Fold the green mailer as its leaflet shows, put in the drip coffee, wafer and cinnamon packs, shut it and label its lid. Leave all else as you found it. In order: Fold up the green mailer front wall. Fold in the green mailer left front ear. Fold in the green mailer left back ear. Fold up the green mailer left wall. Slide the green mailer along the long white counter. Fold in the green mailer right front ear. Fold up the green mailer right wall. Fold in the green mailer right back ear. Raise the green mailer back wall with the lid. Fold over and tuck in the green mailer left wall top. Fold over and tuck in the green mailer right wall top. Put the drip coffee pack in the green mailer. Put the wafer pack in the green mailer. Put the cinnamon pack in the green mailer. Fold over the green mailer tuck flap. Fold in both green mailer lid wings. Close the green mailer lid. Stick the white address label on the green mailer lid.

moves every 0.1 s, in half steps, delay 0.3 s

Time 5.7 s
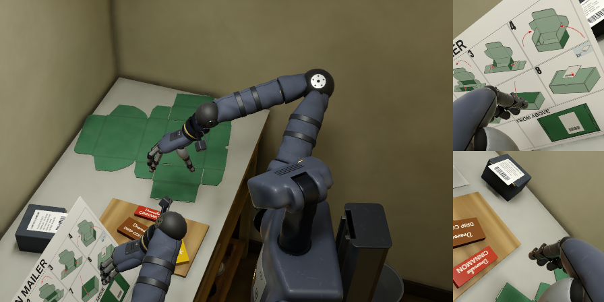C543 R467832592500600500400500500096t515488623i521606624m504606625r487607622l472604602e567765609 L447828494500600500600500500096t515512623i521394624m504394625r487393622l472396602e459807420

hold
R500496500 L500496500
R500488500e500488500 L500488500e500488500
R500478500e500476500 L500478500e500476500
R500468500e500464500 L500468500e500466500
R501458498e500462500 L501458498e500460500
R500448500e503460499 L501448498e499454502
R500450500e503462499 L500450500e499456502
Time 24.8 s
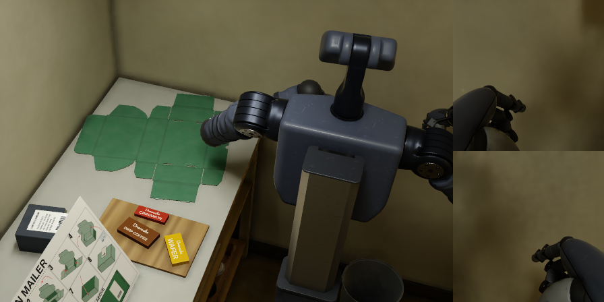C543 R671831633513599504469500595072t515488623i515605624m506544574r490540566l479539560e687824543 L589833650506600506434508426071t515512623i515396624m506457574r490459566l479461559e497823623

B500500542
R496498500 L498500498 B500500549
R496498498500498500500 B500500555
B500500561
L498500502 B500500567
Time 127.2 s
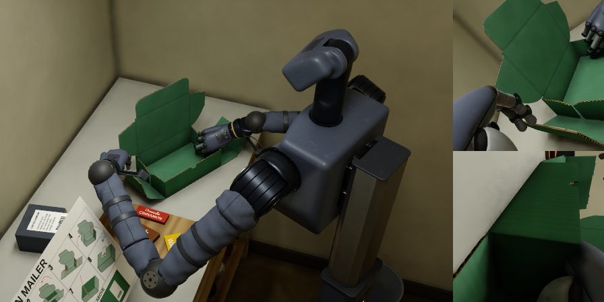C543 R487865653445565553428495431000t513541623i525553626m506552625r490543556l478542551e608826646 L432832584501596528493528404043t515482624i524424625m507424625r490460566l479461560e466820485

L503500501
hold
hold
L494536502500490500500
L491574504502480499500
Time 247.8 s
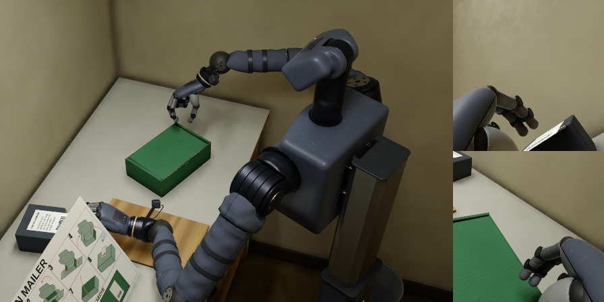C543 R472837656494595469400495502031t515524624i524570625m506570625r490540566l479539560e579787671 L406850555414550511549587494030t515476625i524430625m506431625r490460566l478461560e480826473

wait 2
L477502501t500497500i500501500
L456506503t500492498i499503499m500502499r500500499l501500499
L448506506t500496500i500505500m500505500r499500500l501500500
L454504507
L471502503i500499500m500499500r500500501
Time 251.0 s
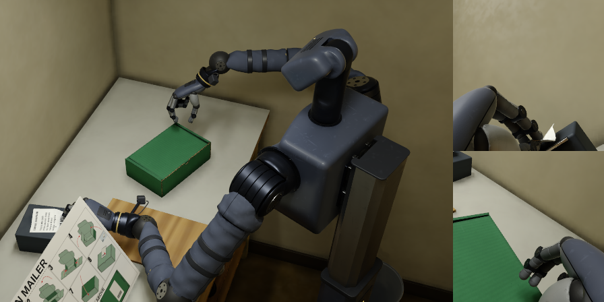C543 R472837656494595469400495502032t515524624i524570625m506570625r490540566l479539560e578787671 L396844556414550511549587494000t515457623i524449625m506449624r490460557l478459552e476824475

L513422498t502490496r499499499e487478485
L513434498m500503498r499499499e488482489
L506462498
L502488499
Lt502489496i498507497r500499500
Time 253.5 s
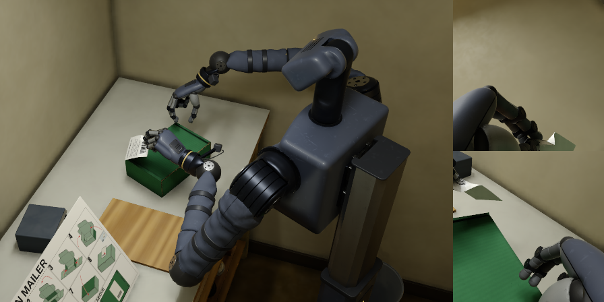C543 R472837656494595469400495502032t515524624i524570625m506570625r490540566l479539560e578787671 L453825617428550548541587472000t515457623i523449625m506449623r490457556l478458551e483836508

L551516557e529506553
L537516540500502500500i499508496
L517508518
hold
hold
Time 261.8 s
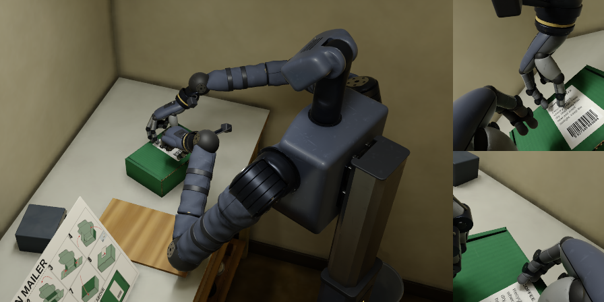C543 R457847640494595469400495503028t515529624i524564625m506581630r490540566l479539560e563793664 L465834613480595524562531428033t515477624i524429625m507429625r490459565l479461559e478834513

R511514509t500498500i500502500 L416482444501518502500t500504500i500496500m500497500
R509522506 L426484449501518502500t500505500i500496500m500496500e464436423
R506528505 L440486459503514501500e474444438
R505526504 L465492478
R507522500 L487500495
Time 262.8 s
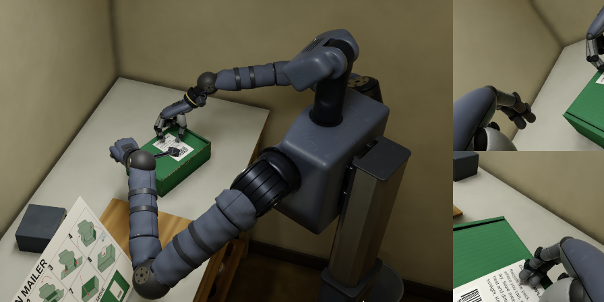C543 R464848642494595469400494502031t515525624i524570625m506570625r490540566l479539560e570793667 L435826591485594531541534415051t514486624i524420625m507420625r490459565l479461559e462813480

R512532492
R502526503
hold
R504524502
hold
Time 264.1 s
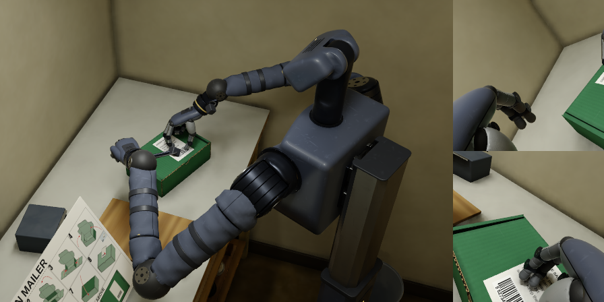C543 R470849635493595469400493502030t515524624i524570625m507569625r490540566l479539560e574793668 L436826591485594531541535416051t514486624i524420625m507420625r490459565l479461559e462813480

R494502492499510496500t499499501m499502503
R484486480499522496500
R470490467499534498500m499503502
R466502465500540500500t500501499m500500499 L499500498
R480518475500528500500t501501499m501499498
R494528492500512500500
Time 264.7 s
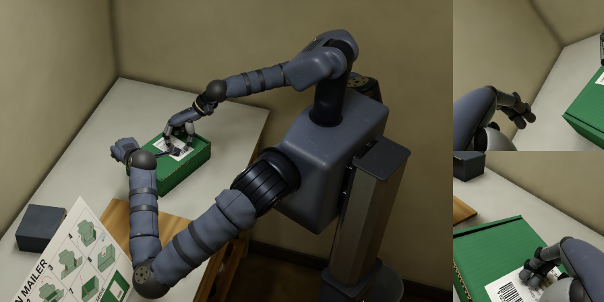C543 R469848633492595470401495510032t514523625i524570625m506571627r490540566l479539560e573793668 L436826591485594531541534416051t514486624i524420625m507420625r490459565l479461559e462814480

R501526502m501500500
hold
hold
Rm499501502
R503518501t499497501i500502500m499504502
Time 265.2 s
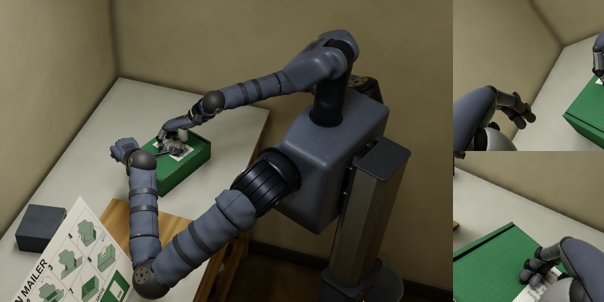C543 R463849629485595472405493530030t516524624i524570625m507569624r490540566l479539560e569798664 L436826591485594531541535416051t514486624i524420625m507420625r490459565l479461559e462813480

R506488501m499505502
R511454509t499494501i500504500m499508503e509470516
R527430535t500497500m500504501e532454529
R549430561t500498499i500503500m500502499e558450535
R564440575t500498500i500502500
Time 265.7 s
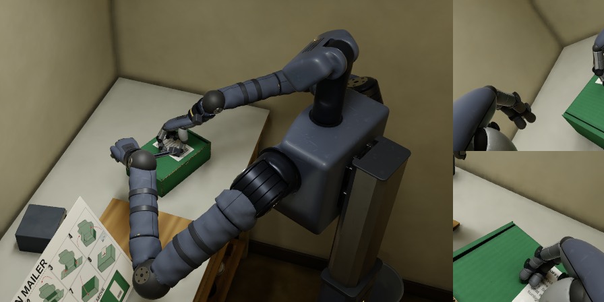C543 R464848629486595472405495530034t515522625i524571625m506571625r490540566l479539560e569798664 L436826591485594531541534416051t514486624i524420625m507420625r490459565l479461559e462813480

R568448582t500497500i500503500m500502499
R568454582t500497500i500503500
R564454580t500497500i500503500m500503500
R559460571t500497500i500503500m500503500
R551464560500500500500
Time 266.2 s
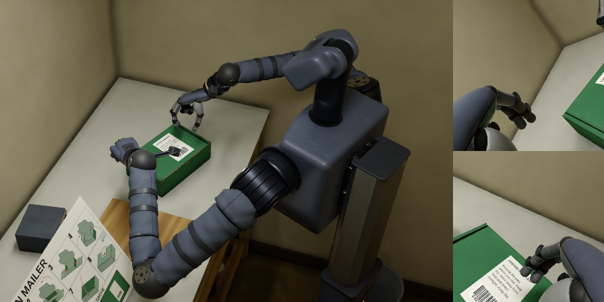C543 R479830647486595472405495530044t515517625i524576625m506576625r490540566l479539560e589784673 L436826591485594531541534416051t514486624i524420625m507420625r490459565l479461559e462813480

R529480536
R509494513
hold
hold
hold
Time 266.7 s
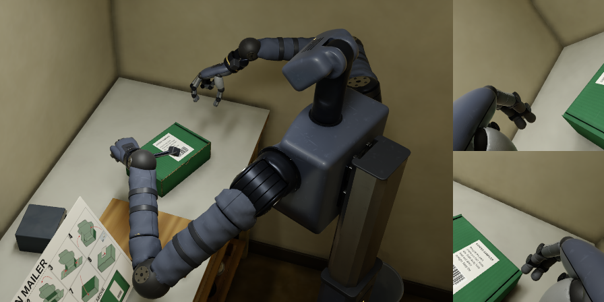C543 R491821662486595472405494530050t514514625i524580625m506580625r490540566l479539560e601779674 L436826591485594531541534416051t514486624i524420625m507420625r490459565l479461559e462813480

R502500499
hold
R502500499
hold
hold
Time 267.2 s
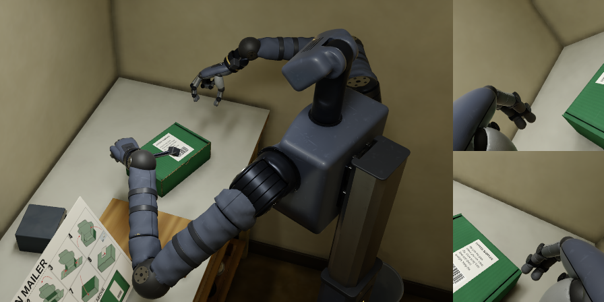C543 R491822662486595472405495530051t514514625i524580625m506580625r490540566l479539560e601779674 L436826591485594531541534416051t514486624i524420625m507420625r490459565l479461559e462813480

hold
hold
hold
hold
hold
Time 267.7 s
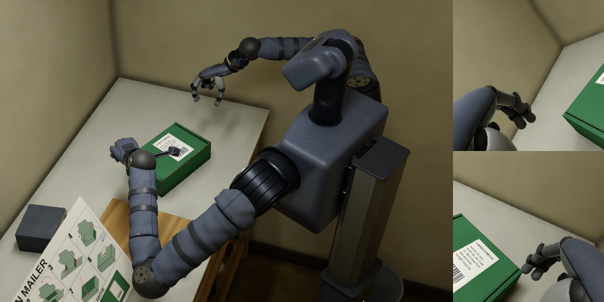C543 R491822662486595472405495530051t514514625i524580625m506580625r490540566l479539560e601779674 L436826591485594531541534416051t514486624i524420625m507420625r490459565l479461559e462813480

hold
hold
hold
hold
hold
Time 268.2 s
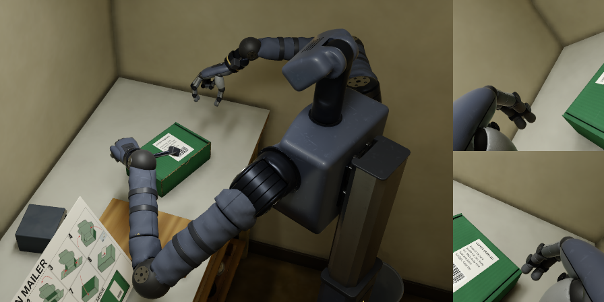C543 R491822662486595472405495530051t514514625i524580625m506580625r490540566l479539560e601779674 L436826591485594531541534416051t514486624i524420625m507420625r490459565l479461559e462813480

done
